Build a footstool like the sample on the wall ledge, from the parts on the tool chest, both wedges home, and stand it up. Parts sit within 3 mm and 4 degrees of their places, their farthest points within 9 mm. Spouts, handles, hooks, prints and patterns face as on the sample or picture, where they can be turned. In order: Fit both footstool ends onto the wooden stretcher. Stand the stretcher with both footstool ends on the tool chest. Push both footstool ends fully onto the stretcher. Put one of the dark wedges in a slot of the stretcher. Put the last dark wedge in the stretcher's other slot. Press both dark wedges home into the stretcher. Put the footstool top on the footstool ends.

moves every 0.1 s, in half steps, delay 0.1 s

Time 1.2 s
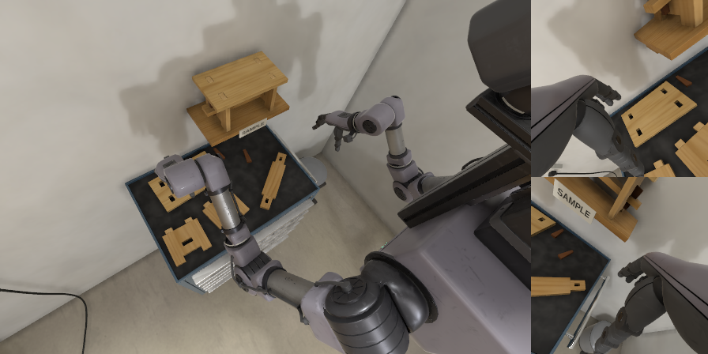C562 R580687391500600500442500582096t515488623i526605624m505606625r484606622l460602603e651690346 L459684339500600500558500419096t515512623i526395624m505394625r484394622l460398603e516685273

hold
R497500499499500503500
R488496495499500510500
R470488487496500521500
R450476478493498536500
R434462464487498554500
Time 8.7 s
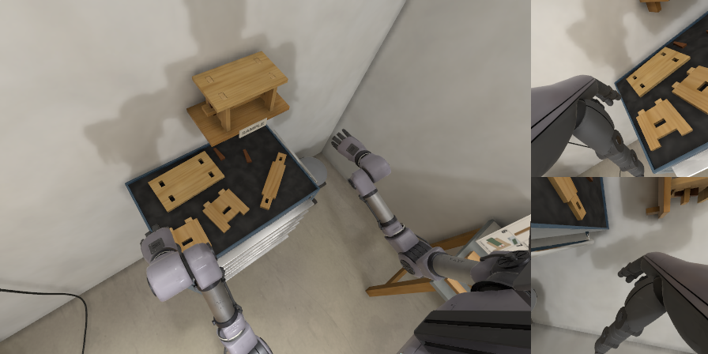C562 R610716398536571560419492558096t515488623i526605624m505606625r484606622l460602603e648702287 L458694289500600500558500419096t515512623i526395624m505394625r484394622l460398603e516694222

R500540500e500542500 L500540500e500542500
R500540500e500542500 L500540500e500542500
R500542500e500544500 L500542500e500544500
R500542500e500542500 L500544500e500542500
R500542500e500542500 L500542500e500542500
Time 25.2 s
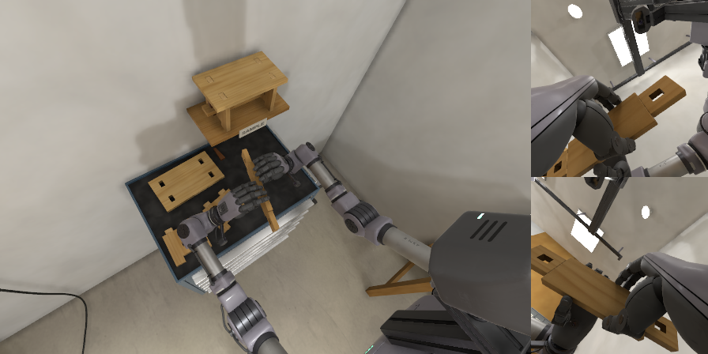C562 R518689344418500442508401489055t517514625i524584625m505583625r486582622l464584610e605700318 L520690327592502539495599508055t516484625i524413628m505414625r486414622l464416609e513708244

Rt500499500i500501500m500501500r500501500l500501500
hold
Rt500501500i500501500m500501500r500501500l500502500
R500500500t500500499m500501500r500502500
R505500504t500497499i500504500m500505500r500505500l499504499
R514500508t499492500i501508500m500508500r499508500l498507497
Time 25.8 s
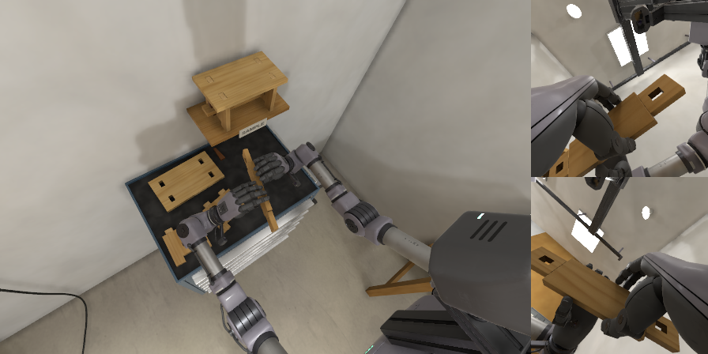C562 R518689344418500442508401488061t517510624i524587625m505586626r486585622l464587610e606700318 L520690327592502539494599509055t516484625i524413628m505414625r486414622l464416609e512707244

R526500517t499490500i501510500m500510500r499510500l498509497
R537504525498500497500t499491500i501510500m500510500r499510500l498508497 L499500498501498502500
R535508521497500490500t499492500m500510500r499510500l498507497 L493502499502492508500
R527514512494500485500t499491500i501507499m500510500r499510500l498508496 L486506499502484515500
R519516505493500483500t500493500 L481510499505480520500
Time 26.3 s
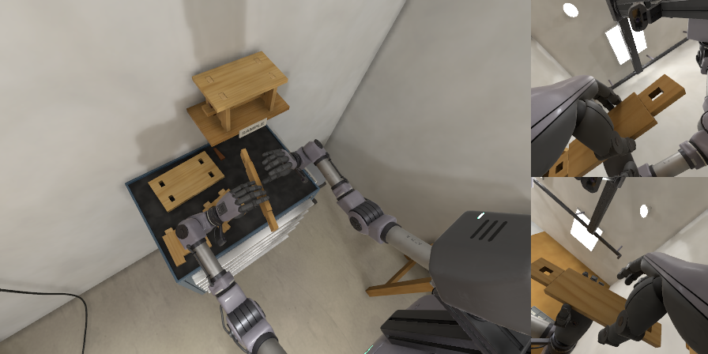C562 R525690348418502442505401489087t515498624i525601625m505600626r485599622l461597606e610701320 L520690327591504541491599509055t516484625i524413628m505414625r486414622l464416609e512708243

R517518502492500482500 L478512498505478525500t502452480i499518499r500508500
R517518502493500479500m500500499r500499500 L477512499507476528500
R519518501492500477500m500498499 L477514499507474528500
R521518500490502478500i500499500m500497500r500498500 L477514499508472530500i500517499
R520518498491502480500i500498501r500498500 L478514501505474529500
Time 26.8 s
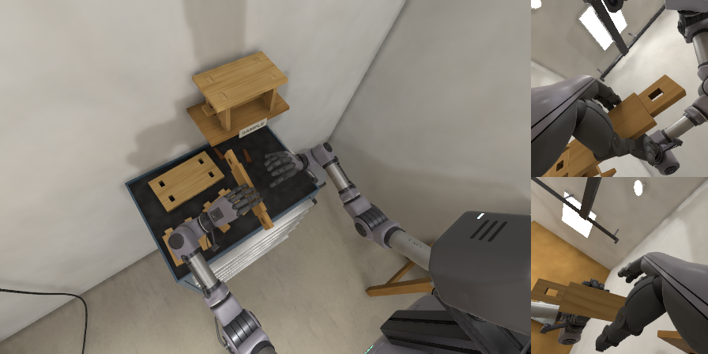C562 R531695349420514441485401497096t515491624i526605624m505605625r484604622l460602603e618708317 L513695327575523562465593509055t514484624i524413628m505414625r486414622l464416609e510711237

R520520498492502477500i500498501m500498500 L478516501505474529500
R520518498492502477500i500498501l500499501 L476516502508472530500
R521518497490502478500m500499500 L478516501508474530500
R520518495490502478500l500498501 L479518503507474528500
R519516496491502480500 L479516503506474527500
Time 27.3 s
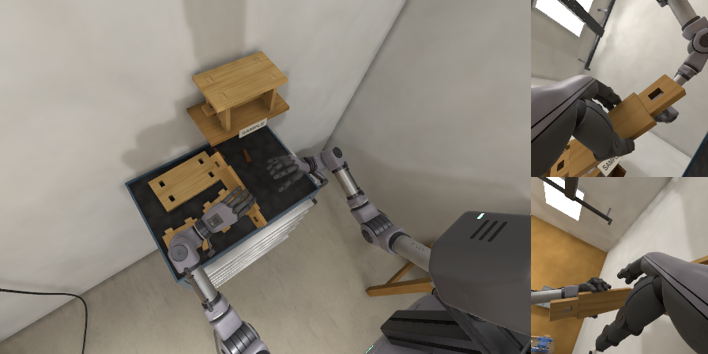C562 R536701348423525441465407506096t515491624i526602625m505602625r484602622l461601604e626714313 L506700328550536579440580502055t514484624i524413627m505414625r486414622l464416609e509715229

R519516496493502479500 L479516503506474527500
R520516495493502479500 L479516503507474528500t505452481i500517499r500508499
R519514496492502482500 L479516503507476528500i500517499r500508499
R514512497494502485500 L484512500506480522500i500517500r500508499
R508508498497500490500 L489508501503486514500i500517500r500508499
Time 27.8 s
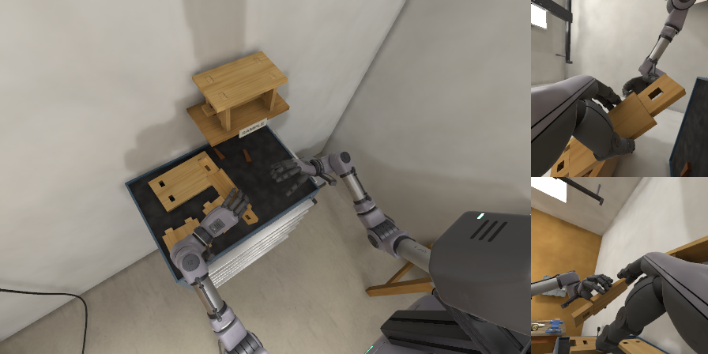C562 R541705347427535441449415513096t515491624i526602625m505602625r484602622l461600604e633717310 L499704330521540589423563490055t515484624i524413627m505414625r486414622l464416609e512719223

R504504500 L494504501i500518500
L498500501501498502500i500518499
Li500518499
Li500518499
Li500517499
Li500517499
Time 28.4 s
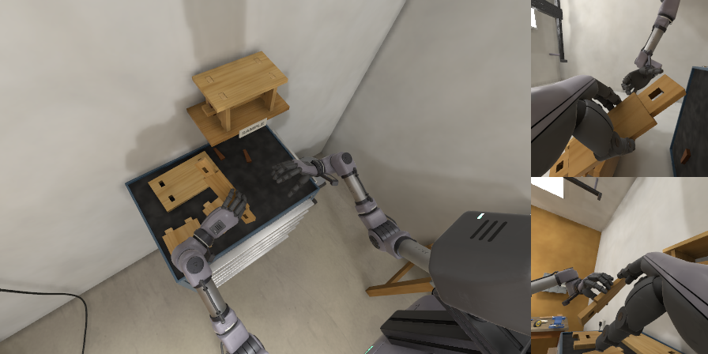C562 R542706347429536440446417514096t515491624i526602625m505602625r484602622l461600604e635718309 L498705330515540590421559487055t515484624i524413627m505414625r486414622l464416609e514720221

Li500518499
R498498501 Li500518500
Li500517500
Li500518499
Li500518499
Li500518499
Li500517499 B500495500
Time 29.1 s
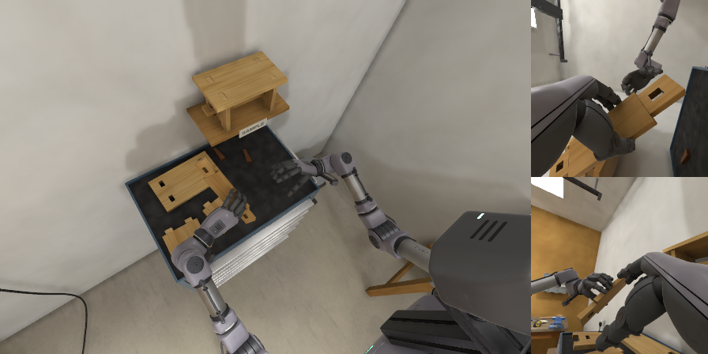C562 R542706347429536440446417514096t515491624i526602625m505602625r484602622l461600604e634718310 L498705330515540590421559487055t515484624i524413628m505414625r486414622l464416609e514720221

Li500517499 B500483500
Li500517499r500508499 B500468500
Li500518500r500508499 B500457500
Li500518500r500508500 B500457500
Li500518500r500508500 B500468500
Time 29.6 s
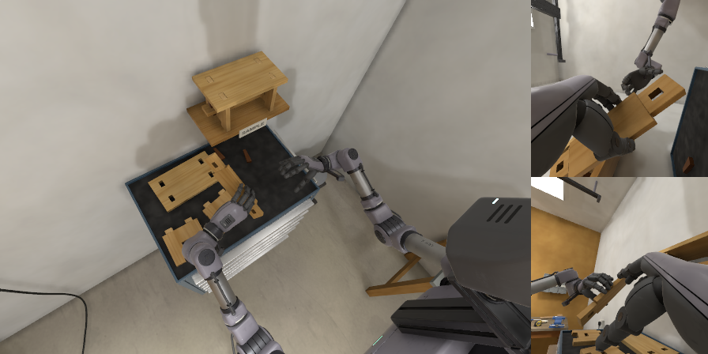C562 R551706354429536440446417514096t515491624i526602625m505602625r484602622l461600604e643718316 L507705336515540590421559487055t515484624i524413627m505414625r486414621l464416609e523720228

Li500518499r500508500 B500485500
Li500518499r500508499
Li500518499r500508499
Li500517499r500508499
Li500517499r500508499
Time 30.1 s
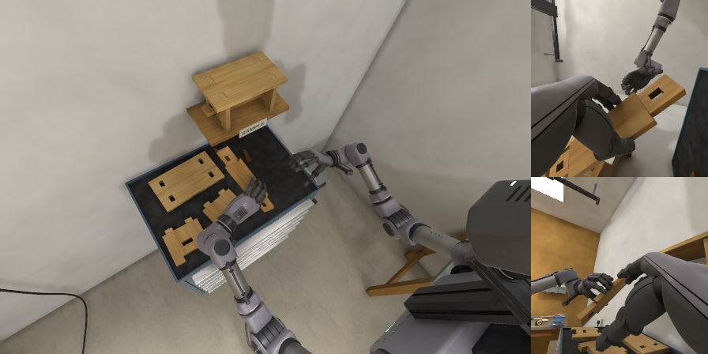C562 R558706359429536440446417514096t515491624i526602625m505602625r484602622l461600604e650718321 L513705341515540590421559487055t515484624i524413628m505414625r486414622l464416609e530720233

Li500517499r500508499
Li500518500r500508499
Li500518500r500508500
Li500518500r500508500
Li500518499r500508500
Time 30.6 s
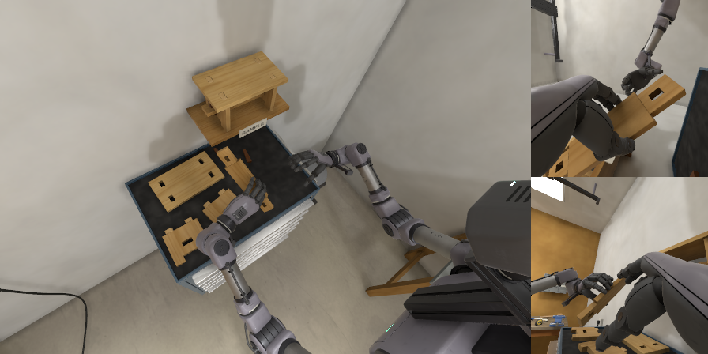C562 R558706359429536440446417514096t515491624i526602625m505602625r484602622l461600604e650718321 L513705341515540590421559487055t515484624i524413628m505414625r486414622l464416609e530720233

Li500518499r500508499
R502502499499500498500 L498502501501498502500i500518499r500508499
R506504499497500495500 L494506501502492508500i500517499r500508499
R512508498496502489500 L488510500504486516500i500517499r500508499
R518514495494504481500 L483514498507480524500i500517499r500508499
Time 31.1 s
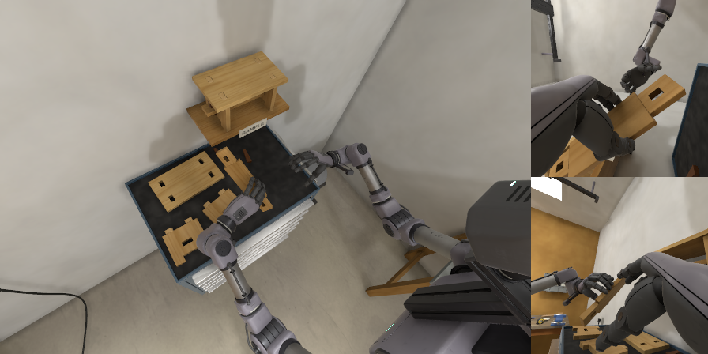C562 R559706359429537440444418515096t515491624i526602625m505602625r484602622l461600604e651718321 L512706341510540591419557484055t515484624i524413628m505414625r486414622l464416609e530720232

R521518493492504477500 L478516498507476528500i500517500r500508499
R521516493490504478500 L477518499507474528500i500517500r500508500
R522516494490504478500 L477518499507472528500i500518500r500508500
R521516493492504477500 L477518497506472531500i500518499r500508500
R523516492492504477500 L479516496506472531500i500518499r500508499
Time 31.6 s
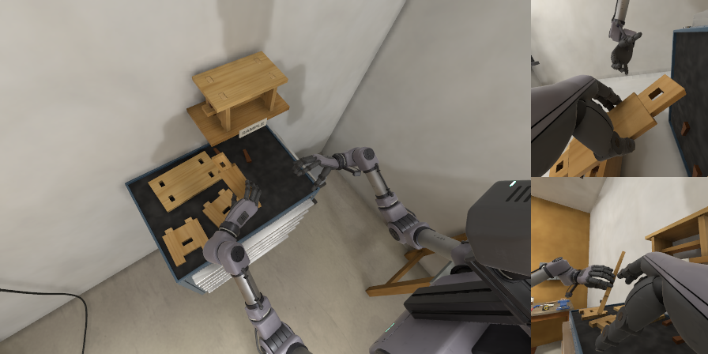C562 R565711357436546439430433523096t515491624i526602625m505602625r484602622l461600604e657720318 L505710341480533592413536468055t515484624i524413628m505414625r486414622l464416609e537725229

R521516493492504477500 L477516497507472528500i500518499r500508499
R521516493492504477500 L477516497507472528500i500517499r500508499
R520516491492504477500 L479514496507472528500i500517499r500508499
R522516490492504477500 L479514496504472528500i500517500r500508499
R523516492490504478500 L479514496504472528500i500518500r500508499
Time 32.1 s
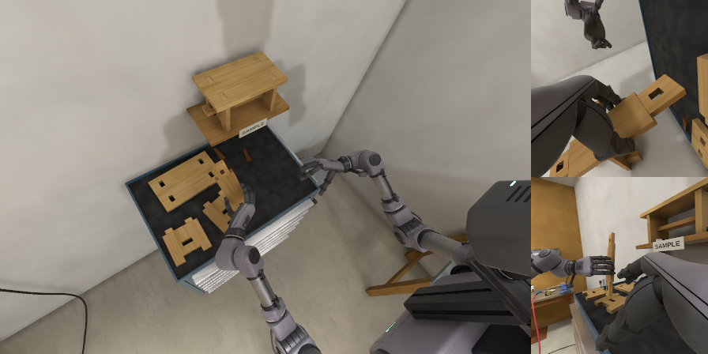C562 R571715354444554437418451531096t515491624i526602625m505602625r484602622l461600604e663722315 L498714340450519585416516447055t515484624i524413627m505414625r486414622l464416609e549729227

R523516492489504476500 L479510496504472528500i500518500r500508500
R522516490491504475500 L481510495502470529500i500518499r500508500
R520514491493504479500 L483512494503474526500i500518499r500508500
R517510493494504485500 L488522495502480520500i500518499r500508499
R509506495497502490500 L492526498500488512500i500517499r500508499
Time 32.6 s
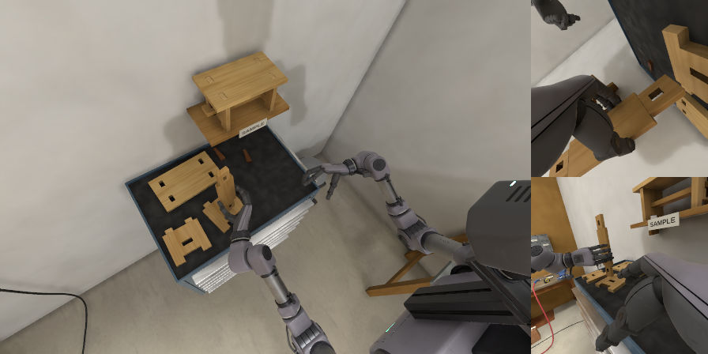C562 R577720352453559435412471537096t515491624i526602625m505602625r484602622l461600604e667723313 L492716338429502570430499429055t515484624i524413628m505414625r486414622l464416609e562730229

L497524499i500517499r500508499
R498498501500500500500 L499516498i500517500r500508499
Li501518500r500508499
L500502500i501518500r499508500
Li501518499r499508500
